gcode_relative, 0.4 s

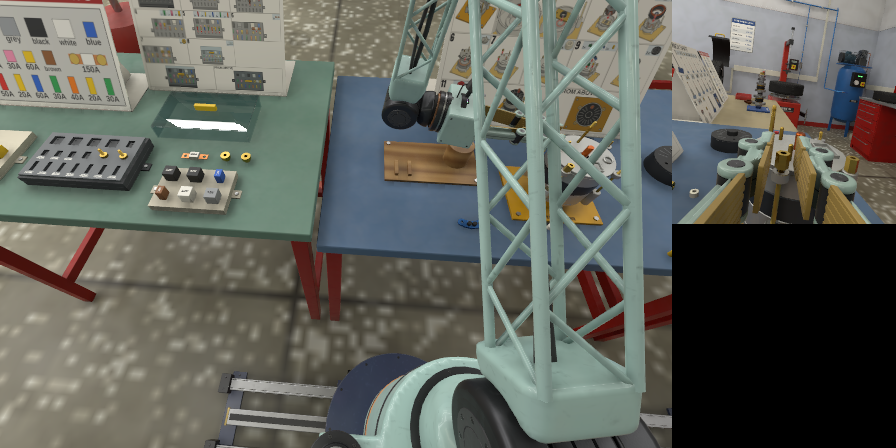R 614 -233 969, -17 -98 -6, -99 17 1, 24. Base. Camera 48 214 1443, 53 3 -85, 7 -100 0

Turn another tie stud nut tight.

G91 G1 X-1.3 Y-4.1 Z4.9 A15.0 B-2.7 C-0.4 S23.5
